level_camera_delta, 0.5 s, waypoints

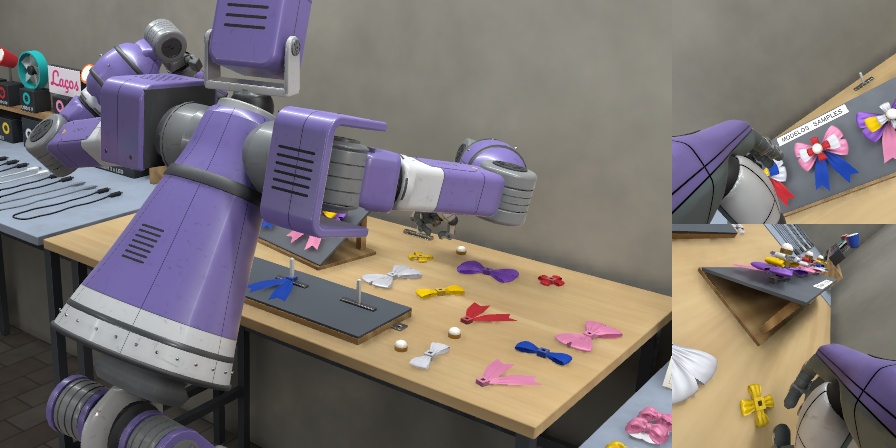R 225 636 1827, 16 97 18, -75 0 66, 10, tips 18 29 107, 18 64 108, 7 44 74, -10 40 66. L -249 440 1902, 0 100 0, -62 0 -79, 96, tips 15 12 123, 21 -106 124, 4 -106 125, -13 -107 122. Base. Camera 690, 1 32 95, 100 -3 0

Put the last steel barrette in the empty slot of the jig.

R500500501500500500501t500500500i500500500m499500501r500500500 L500500500 B507530500
